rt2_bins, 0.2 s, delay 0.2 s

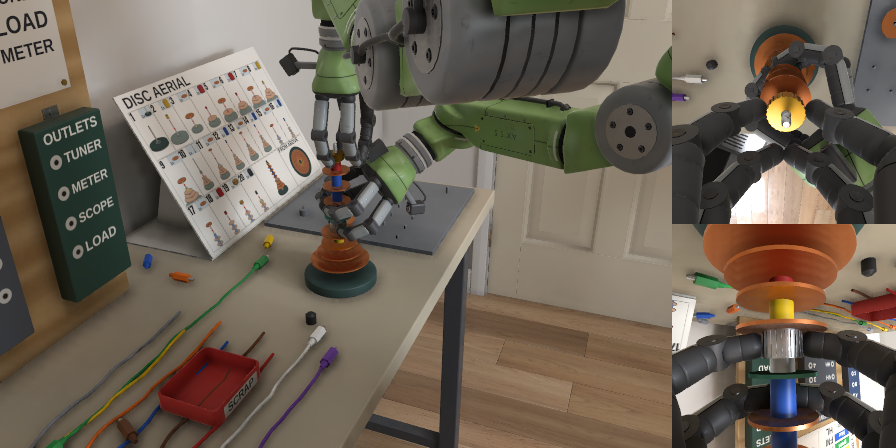R 597 -51 104, 31 80 -51, -93 36 0, 19, tips 18 -18 131, 18 17 131, -18 8 128, -18 -9 128. L 575 -76 208, 0 0 -100, 43 -90 0, 25, tips 19 21 147, 18 -19 147, -18 -7 147, -18 7 147. Base. Camera -74 488 520, 69 -57 -44, -65 -76 -4

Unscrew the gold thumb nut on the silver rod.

0 128 128 128 128 128 128 246 128 128 128 128 127 128 128 127 127 128 128 128 128 128 128 128 128 128 247 128 118 120 128 142 116 128 141 114 128 115 115 128 128 128
